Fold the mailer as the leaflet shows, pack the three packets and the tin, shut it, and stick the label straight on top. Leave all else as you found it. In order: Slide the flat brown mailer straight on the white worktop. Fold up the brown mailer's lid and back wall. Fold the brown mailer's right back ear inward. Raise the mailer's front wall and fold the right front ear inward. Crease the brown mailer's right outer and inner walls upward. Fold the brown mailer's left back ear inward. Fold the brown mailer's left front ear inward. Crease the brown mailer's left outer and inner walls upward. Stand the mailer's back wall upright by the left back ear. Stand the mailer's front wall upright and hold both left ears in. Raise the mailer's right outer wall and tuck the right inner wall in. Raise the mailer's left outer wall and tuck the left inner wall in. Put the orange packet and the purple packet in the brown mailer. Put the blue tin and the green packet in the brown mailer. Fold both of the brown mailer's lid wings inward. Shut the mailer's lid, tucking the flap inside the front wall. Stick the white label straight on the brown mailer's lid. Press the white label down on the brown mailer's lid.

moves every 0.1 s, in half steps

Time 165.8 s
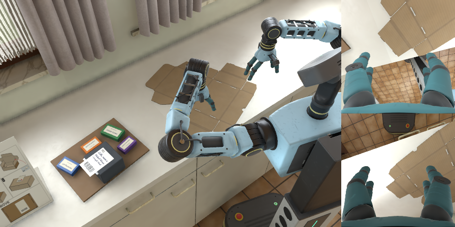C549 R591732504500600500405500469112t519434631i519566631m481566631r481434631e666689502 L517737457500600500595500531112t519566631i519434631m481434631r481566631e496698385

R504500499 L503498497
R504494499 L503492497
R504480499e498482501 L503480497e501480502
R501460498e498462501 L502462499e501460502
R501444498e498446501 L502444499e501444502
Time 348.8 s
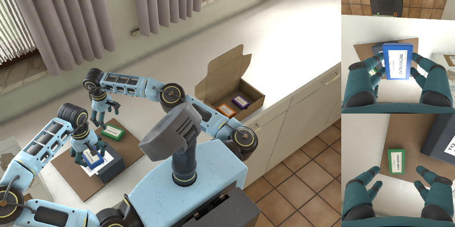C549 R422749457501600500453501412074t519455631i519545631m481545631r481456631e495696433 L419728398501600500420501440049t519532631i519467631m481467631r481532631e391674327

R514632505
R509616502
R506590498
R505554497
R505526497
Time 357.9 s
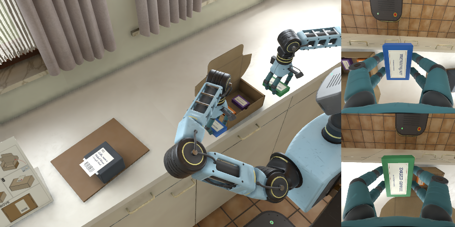C549 R602728479500600500420500440051t519467630i519534631m481534631r481467631e678678483 L533727430500600500420500440049t519532631i519467631m481467631r481533631e504674359

B500463500
B500470500
B500477500
Rt500513498 B500484500
B500492500
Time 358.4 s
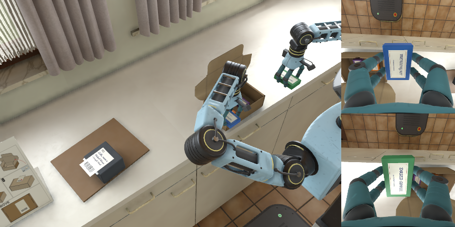C549 R615728488500600500420500440051t519467630i519534631m481534631r481467631e690678492 L545727439500600500420500440049t519532631i519467631m481467631r481533631e516674367

hold
hold
hold
hold
hold
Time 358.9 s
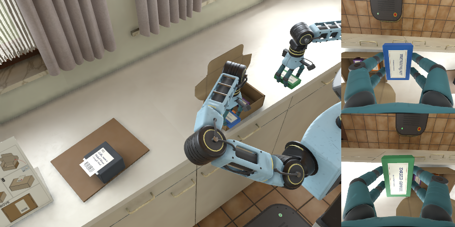C549 R614728488501600500420501440051t519466631i519534631m481534631r481467631e691678492 L545728439500600500420500440049t519532631i519467631m481467631r481533631e517674368

R466514505
R424530511
R392544516
R380548517
R378550517501502502500
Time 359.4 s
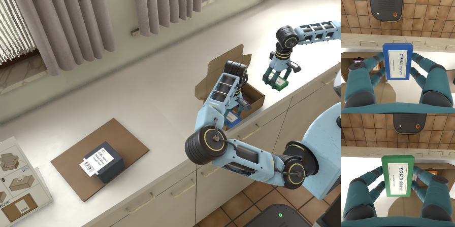C549 R600733491501600500420501440051t519466631i519534631m481534631r481467631e676678494 L545728439500600500420500440049t519532631i519467631m481467631r481533631e517674368

R380550517
R382550516
R385554518
R402568521
R426588523
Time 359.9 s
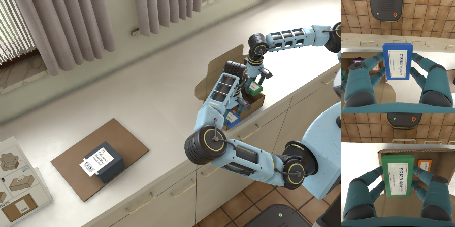C549 R577744495501600499419501441051t519466631i519534631m481534631r481467631e653683493 L545728439500600500420500440049t519532631i519467631m481467631r481533631e517674368

R457608519
R481616513
R495600505
R502574499
R502544499
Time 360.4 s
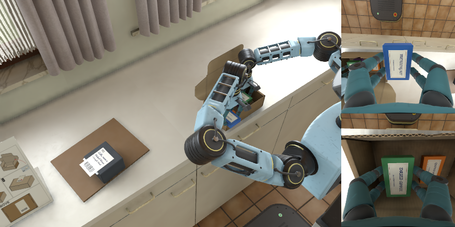C549 R571765498501600500419500441051t519466631i519534631m481534631r481467631e646693493 L545728439500600500420500440049t519532631i519467631m481467631r481533631e517674368

R503522497
hold
hold
hold
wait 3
R504498501
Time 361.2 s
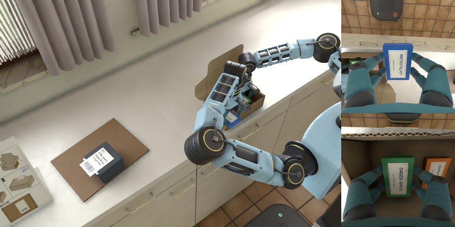C549 R571768498500600500419500441051t519466631i519534631m481534631r481467631e646694493 L545728439500600500420500440049t519532631i519467631m481467631r481533631e517674368

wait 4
Rt500507499i500487498m500488498r500512498
R504500499t500500501i500501500m500501500r500501500
Rt500498500i500502500m500502500r500498500
Rt500496500i500504500m500504500r500496500
Ri500503500m500503500r500496500
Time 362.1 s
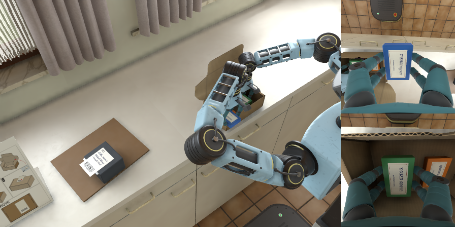C549 R571768498500600500419500441057t519464631i519537631m481537631r481464631e646694494 L545728439500600500420500440049t519532631i519467631m481467631r481533631e517674368

Rt500497500
R502498499
hold
R502488499r500499500
R504470499
R504442499
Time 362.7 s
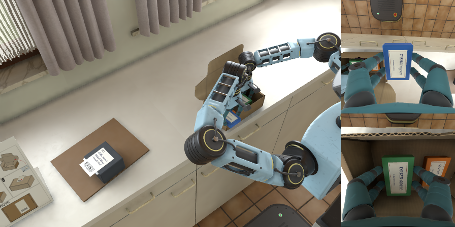C549 R571766498500600500419500441062t519461631i519539631m481539631r481461631e646694493 L545728439500600500420500440049t519532631i519467631m481467631r481533631e517674368

R504414499
R501414498
R501440498
hold
hold
